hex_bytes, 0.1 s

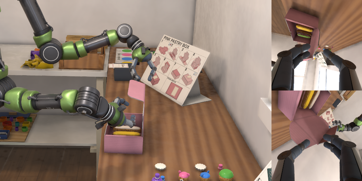R -8 629 1428, 40 27 88, -61 -63 47, 35, tips 0 -27 146, 12 25 146, -12 25 147. L 55 613 1766, 10 72 -69, 98 5 19, 34, tips 0 26 146, 12 -25 146, -12 -25 147. Base. Camera 1690, 1 36 93, 100 -3 0

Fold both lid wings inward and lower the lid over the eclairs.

7D77D97EA8018C36F5B8E800800800800800800800800800800800800800800800BBA800800800800800800800800800800800800
